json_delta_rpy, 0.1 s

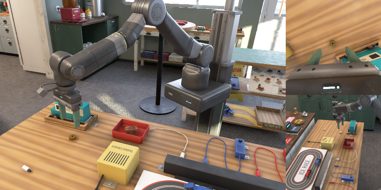R 763 -51 90, 2 -3 -100, 18 -98 3, 76. Base. Camera 1031 675 547, -59 -68 -43, -76 65 2

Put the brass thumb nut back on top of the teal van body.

{"arm": {"position": {"x": 0.4, "y": 0.7, "z": -3.3}, "rotation": {"roll": 0.3, "pitch": 0.2, "yaw": 0.8}}}
